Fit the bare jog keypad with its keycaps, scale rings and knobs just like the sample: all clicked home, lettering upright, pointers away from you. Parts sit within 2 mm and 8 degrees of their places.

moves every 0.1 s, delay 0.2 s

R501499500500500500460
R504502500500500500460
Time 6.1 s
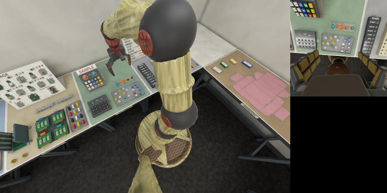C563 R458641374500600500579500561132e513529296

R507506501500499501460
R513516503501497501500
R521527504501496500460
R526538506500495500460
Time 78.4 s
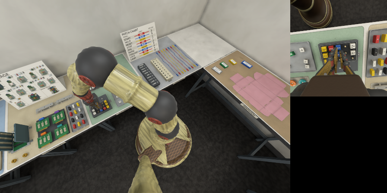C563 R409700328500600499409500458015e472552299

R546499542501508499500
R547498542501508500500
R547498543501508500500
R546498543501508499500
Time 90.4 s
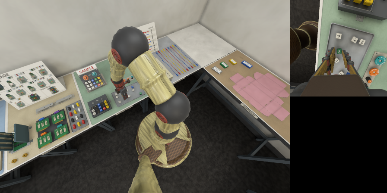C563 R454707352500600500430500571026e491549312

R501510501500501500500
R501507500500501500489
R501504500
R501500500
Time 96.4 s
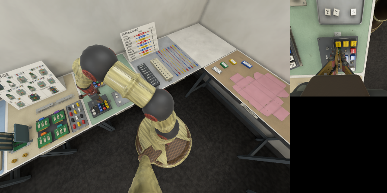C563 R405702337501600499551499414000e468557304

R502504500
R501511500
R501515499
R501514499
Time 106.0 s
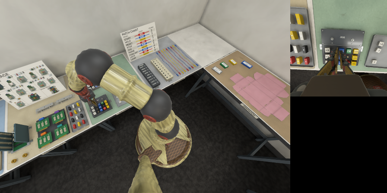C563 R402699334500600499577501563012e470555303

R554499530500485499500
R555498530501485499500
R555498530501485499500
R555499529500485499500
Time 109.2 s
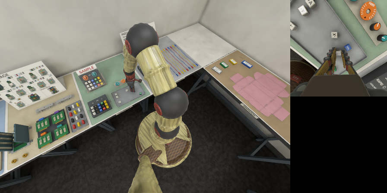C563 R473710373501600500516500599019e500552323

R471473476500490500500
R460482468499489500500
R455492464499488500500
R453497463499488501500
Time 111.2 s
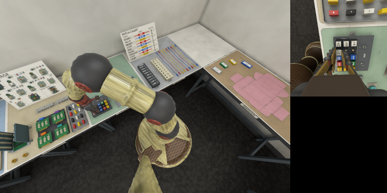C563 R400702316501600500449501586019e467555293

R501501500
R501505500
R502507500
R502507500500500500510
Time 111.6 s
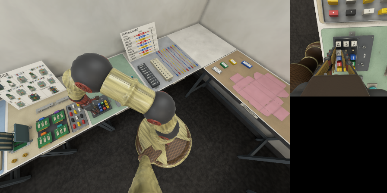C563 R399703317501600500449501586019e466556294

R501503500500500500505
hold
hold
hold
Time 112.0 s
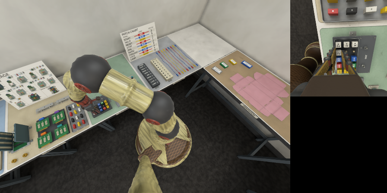C563 R399705317501600499449501586019e464557294

hold
R502496500
R502491499
R502487499
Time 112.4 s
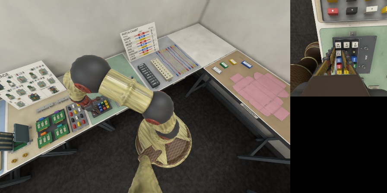C563 R400706317501600499449501586024e465557294

R501489500
hold
hold
R502499500500500500476
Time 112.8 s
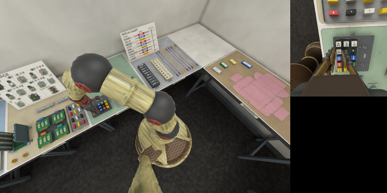C563 R399702317501600500449501586024e466555294

hold
hold
hold
hold
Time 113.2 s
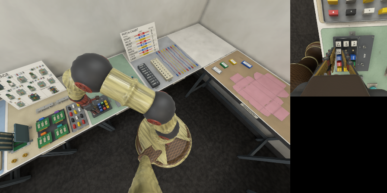C563 R400702317501600499449501586024e466555294

hold
hold
hold
R501499499
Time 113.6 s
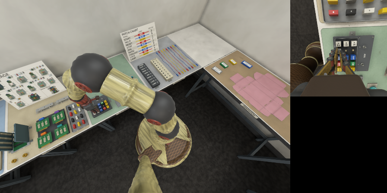C563 R400702317501600499449501586000e466555294

R501505500
R501511500
R501515500
R501514500
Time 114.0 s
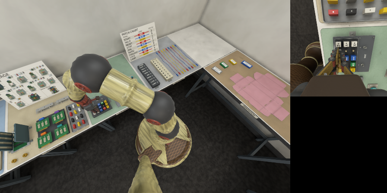C563 R399705317501600499449501586000e465557294

R501516500
R501516500500500500500
hold
hold
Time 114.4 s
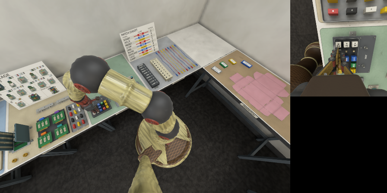C563 R397705317501600499449501586000e461558295

R502502500
R505489503501502500520
R516483514500505500500
R529483525500509501500
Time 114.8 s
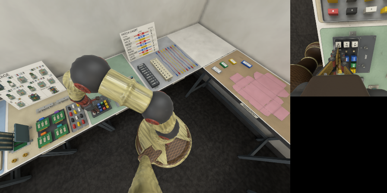C563 R400704317501600500450501586000e465556294

R539489533500512501500
R541494538501514500500
R541497541501514500500
R540499541500514500500
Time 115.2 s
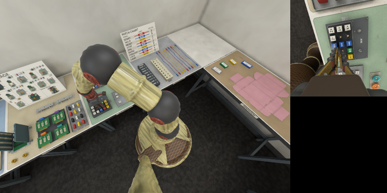C563 R414700331500600499465501594011e475551300

R541499540500514499500
R542498541501514499500
R542498541501514499500
R542499541501514499500
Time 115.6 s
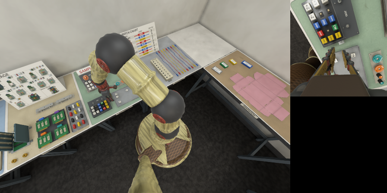C563 R431700348500600499485501599026e484549307

R542500541501515499500
R540503540501514499500
R535508536501513499500
R529513529501511499500
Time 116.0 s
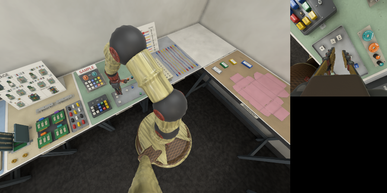C563 R448701365500600499507501600026e492550316

R518515517501507499500
R507512506501503500500
R501507500501501500500
hold
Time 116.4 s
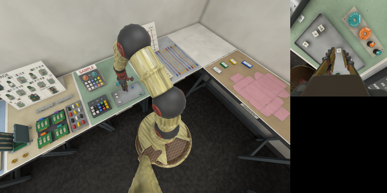C563 R456707373500600499518501598026e493553322

hold
hold
R501503500
R501509501
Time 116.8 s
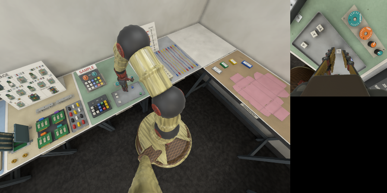C563 R456707373500600500518500598026e493554323

R501510500
R501508500500500500489
R501504499
hold
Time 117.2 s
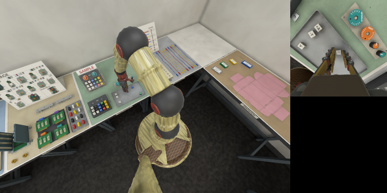C563 R456712373501600500518500598026e491556325

hold
R501498500
hold
hold
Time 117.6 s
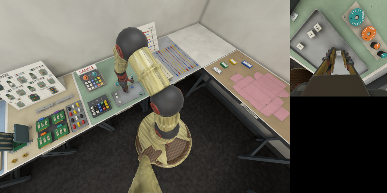C563 R456712374500600500518500598020e491557325

hold
R501498499500500500494
R501492499
R500485499500502500500
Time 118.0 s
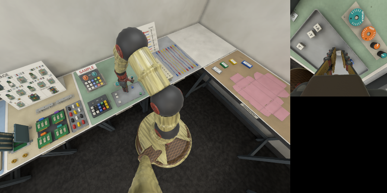C563 R456712373501600500518500598019e491557325

R497477497500511500500
R491473492500522500500
R480475485500530500500
R471481479500535500500
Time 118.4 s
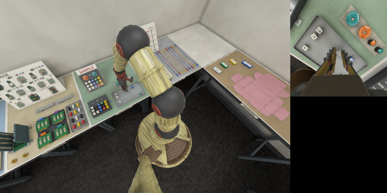C563 R454704372500600500535500594019e493552320

R465488476500537501500
R464493475499537501500
R465497474499537501500
R465498474499537501500
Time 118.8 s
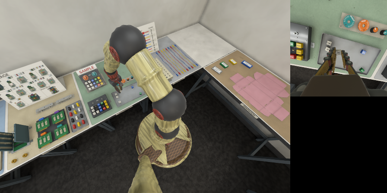C563 R440698362501600500578499562019e488550314

R465499474499537501500
R465499474500537501500
R465499474500537501500
R464498475500537501500
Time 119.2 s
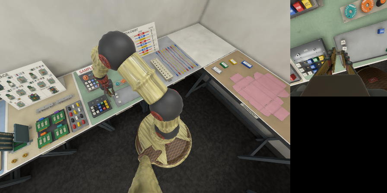C563 R424698351501600500599499512019e480551309

R465498475499537501500
R465499474499537501500
R465499474500537501500
R466499475500537501500
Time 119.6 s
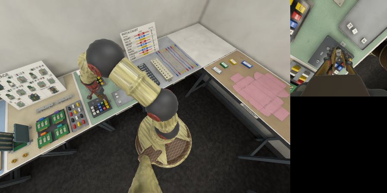C563 R408698340501600500590499457019e472554304

R469501477500533501500
R474503481500528501500
R485506488500519501500
R494506495500510501500
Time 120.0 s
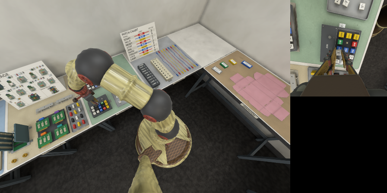C563 R394700331501600500559499419019e464558300

R500503499
R501500500
hold
hold
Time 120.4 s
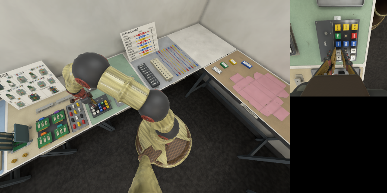C563 R392702329501600500552500415019e462560300

R502502500
R502505500500501500500
R502507500
R501506500500500501510
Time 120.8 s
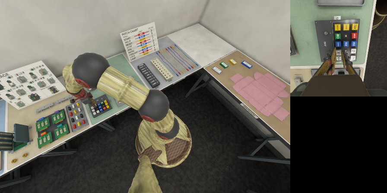C563 R392703329501600500551500414019e462561300

R501503500500500501505
hold
hold
hold
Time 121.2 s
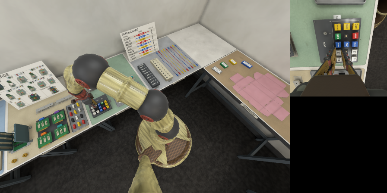C563 R392705329500600500551500414022e461562301

hold
R502496499
R502491499
R502487500
